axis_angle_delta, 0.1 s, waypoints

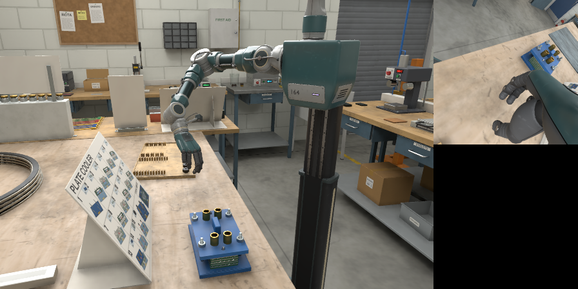R 338 -303 84, 2 1 -100, 17 99 1, 36, tips 15 21 125, 24 72 126, 6 72 125, -10 40 66, -21 39 60. Base. Camera 1042 529 545, -67 -67 -32, -71 71 0

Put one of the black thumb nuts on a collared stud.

position: -5.1 -10.5 -2.6; rotation: -0.06 -0.02 1.00 4.5; gripper: 3.6; index: 0.0 0.0 0.0; ring: 0.0 0.0 0.0; little: 0.0 0.0 0.0
base: 0.0 0.0 0.0
